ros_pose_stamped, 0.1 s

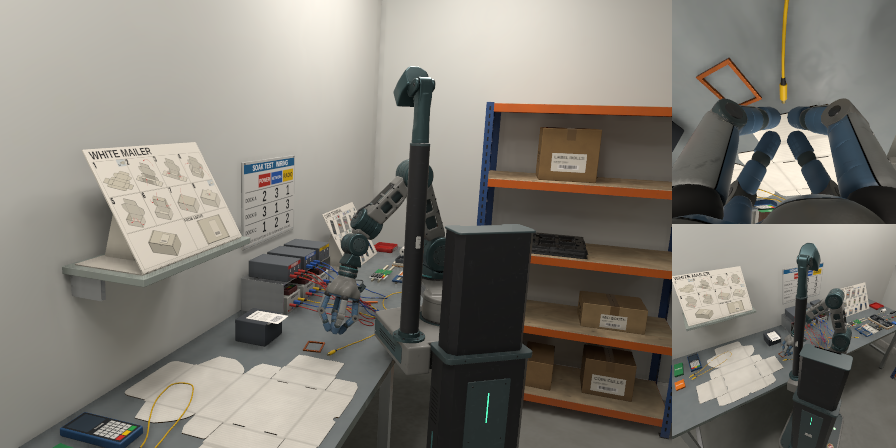R 146 320 85, -21 27 -94, -97 10 24, 18, tips 0 -18 158, 19 0 158, 0 18 158, -19 0 157. Base. Camera -1409 732 731, 95 -25 -20, -25 -97 3
pose: {position: {x: 0.1464, y: 0.3202, z: 0.0845}, orientation: {x: -0.650, y: 0.740, z: 0.173, w: 0.009}}
gripper: {position: 0.0176}
thumb: {thumb_x: 0.0000, thumb_y: -0.0182, thumb_z: 0.1575}
index: {index_x: 0.0185, index_y: 0.0000, index_z: 0.1575}
middle: {middle_x: 0.0000, middle_y: 0.0184, middle_z: 0.1576}
ring: {ring_x: -0.0185, ring_y: 0.0000, ring_z: 0.1575}
base: {forward: 0.0000, left: 0.0000, turn_left: 0.000}

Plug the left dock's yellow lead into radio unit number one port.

pose: {position: {x: 0.1472, y: 0.3201, z: 0.0819}, orientation: {x: -0.651, y: 0.738, z: 0.174, w: 0.010}}
gripper: {position: 0.0182}
thumb: {thumb_x: 0.0000, thumb_y: -0.0184, thumb_z: 0.1576}
index: {index_x: 0.0185, index_y: 0.0000, index_z: 0.1578}
middle: {middle_x: 0.0000, middle_y: 0.0189, middle_z: 0.1579}
ring: {ring_x: -0.0189, ring_y: 0.0000, ring_z: 0.1576}
